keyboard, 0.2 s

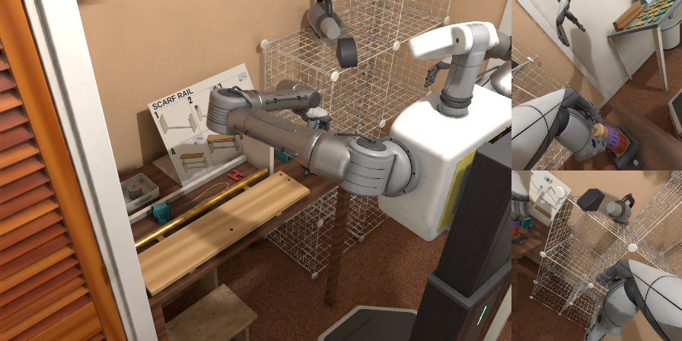R 636 867 1505, 0 100 0, -63 0 77, 104, tips 9 -10 133, 25 112 135, 7 113 135, -11 113 131. L 198 986 1380, -2 100 1, -88 -1 -47, 20, tips 16 -33 134, 25 -69 135, 6 -68 135, -11 -65 132. Base. Camera 1107, -1 63 78, 100 1 0

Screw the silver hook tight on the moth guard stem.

R> a1 L> e22 x15 middle 0 1 0
